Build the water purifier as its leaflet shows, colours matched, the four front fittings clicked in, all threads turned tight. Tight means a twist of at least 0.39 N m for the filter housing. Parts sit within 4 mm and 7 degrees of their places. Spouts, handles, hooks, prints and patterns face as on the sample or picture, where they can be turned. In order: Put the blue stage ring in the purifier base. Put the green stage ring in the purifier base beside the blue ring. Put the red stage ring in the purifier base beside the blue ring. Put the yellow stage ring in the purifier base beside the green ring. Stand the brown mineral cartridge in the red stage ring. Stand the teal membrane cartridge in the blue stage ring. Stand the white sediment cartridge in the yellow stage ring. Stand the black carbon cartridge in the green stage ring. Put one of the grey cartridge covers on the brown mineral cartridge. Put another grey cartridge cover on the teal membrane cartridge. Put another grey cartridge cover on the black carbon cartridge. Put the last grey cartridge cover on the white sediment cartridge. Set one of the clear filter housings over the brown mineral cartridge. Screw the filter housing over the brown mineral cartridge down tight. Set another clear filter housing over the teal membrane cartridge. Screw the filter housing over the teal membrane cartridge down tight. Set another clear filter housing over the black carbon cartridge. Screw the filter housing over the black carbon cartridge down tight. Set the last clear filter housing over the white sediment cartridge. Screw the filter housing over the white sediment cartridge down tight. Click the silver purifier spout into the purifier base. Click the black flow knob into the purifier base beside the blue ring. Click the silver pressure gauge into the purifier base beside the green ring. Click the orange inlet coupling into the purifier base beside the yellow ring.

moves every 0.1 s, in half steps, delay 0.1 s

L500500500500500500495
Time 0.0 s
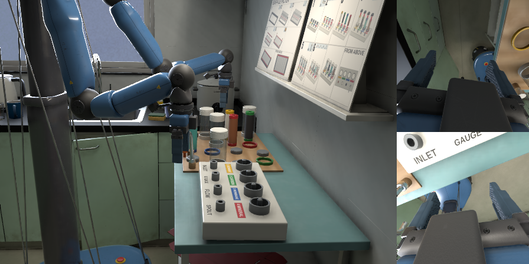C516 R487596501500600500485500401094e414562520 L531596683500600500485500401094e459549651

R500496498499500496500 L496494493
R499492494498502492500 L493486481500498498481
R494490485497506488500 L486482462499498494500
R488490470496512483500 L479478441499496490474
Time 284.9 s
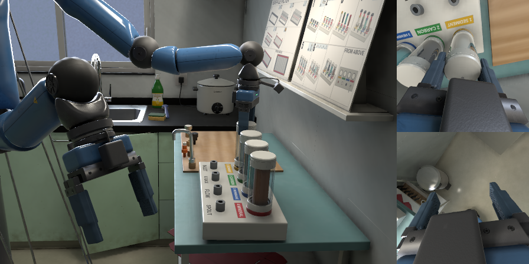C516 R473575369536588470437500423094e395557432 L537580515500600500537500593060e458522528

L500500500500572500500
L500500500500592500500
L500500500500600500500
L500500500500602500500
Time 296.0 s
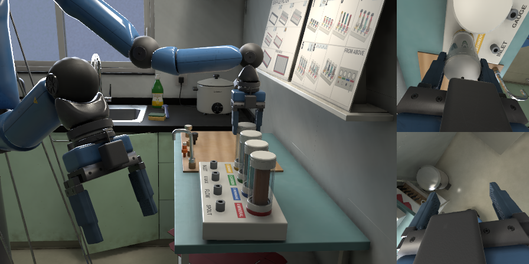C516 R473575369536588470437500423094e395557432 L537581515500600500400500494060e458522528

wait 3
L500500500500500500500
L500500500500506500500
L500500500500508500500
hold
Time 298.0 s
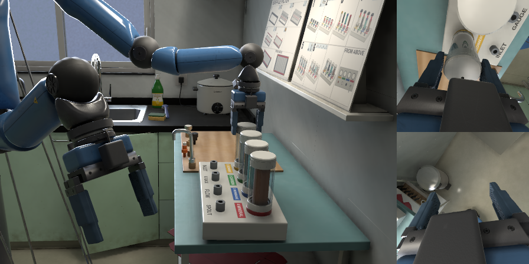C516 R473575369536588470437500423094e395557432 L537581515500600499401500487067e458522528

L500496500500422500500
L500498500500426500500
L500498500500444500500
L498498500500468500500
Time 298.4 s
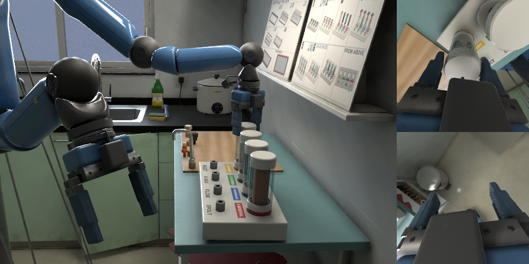C516 R473575369536588470437500423094e395557432 L537581515500600500421500439067e458522528

hold
hold
L500484500
L500470500500500500500
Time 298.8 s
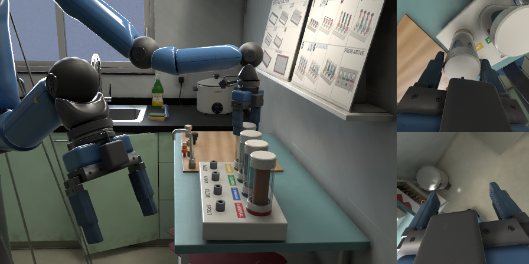C516 R473575369536588470437500423094e395557432 L536580515500600500426500432067e457523528

L498460502498494498500
L492456506498488496484
L473466517498480496500
L453480528498472496463
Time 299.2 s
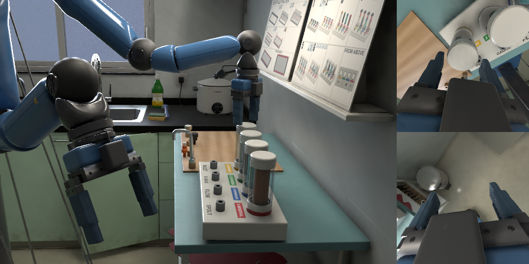C516 R473575369536588470437500423094e395557432 L535571516503600499431501428066e456524529

L441492534496468494500
L439502536496468490481
L441508538496468488500
L443508536496468488500
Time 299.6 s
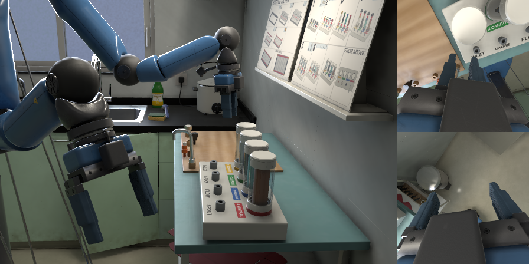C516 R473575369536588470437500423094e395557432 L523570523510599497451502413027e444537533

L443508536496468488500
L443508536496468488500
L439508538496468490500
L437510540496466494500
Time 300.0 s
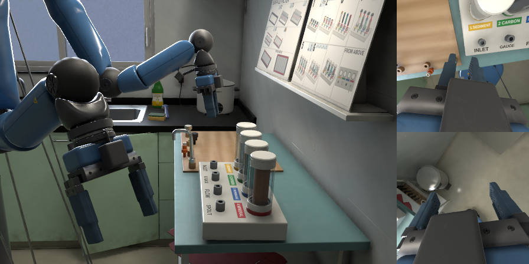C516 R473575369536588470437500423094e395557432 L510572531520598497474502404027e428547537

L439516538496466498500
L443522534498468502500
L459528523498476508500
L476530513498482514500
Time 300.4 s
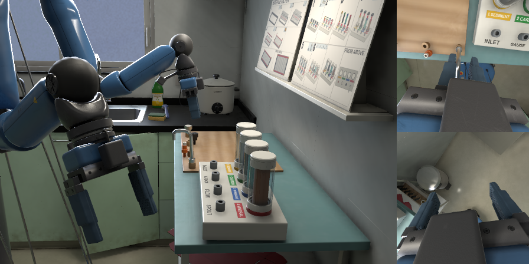C516 R473575369536588470437500423094e395557432 L497576539521598500498500400027e414553540

L490528506500490514500
L496522502500496508500
L498512500500498504500
hold
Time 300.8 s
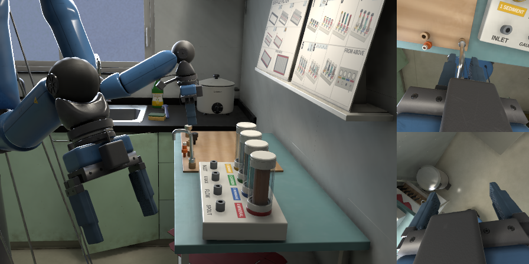C516 R473575369536588470437500423094e395557432 L495581541514599500505500400027e413553540

hold
hold
L500512500
L502526500
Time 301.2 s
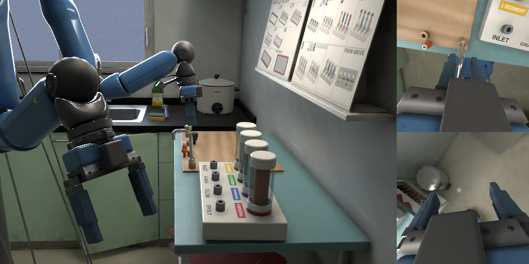C516 R473575369536588470437500423094e395557432 L495581541513599501506500400027e413553540

L500536500
L500538500500498498500
L498538500
L498536498
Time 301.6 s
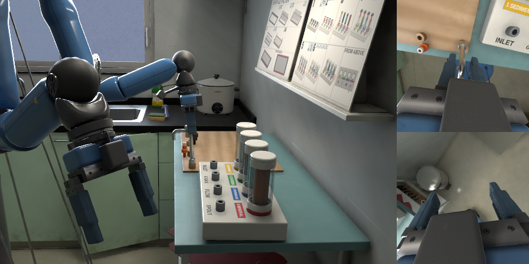C516 R473575369536588470437500423094e395557432 L495590541514599501506500400027e411554540

L500536498
L500536500
L500536502
L500530500
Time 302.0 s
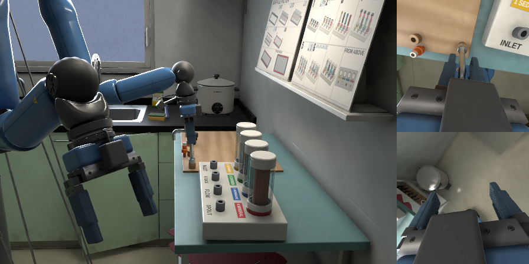C516 R473575369536588470437500423094e395557432 L495598540514599501506500400027e408555540

L500516500
L498504500
hold
L500500500500500500482
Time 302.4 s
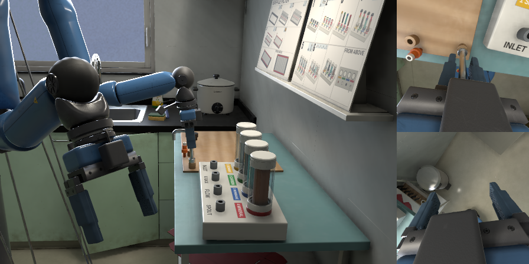C516 R473575369536588470437500423094e395557432 L495601540514599501506500400027e408555540

L500500500
hold
hold
hold
hold
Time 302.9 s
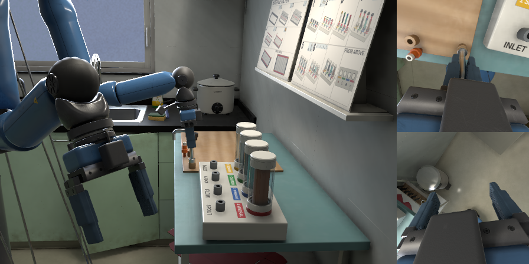C516 R473575369536588470437500423094e395557432 L495601540514599501506500400016e408555540

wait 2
L500484500
L500466500
L500454498
L500446496
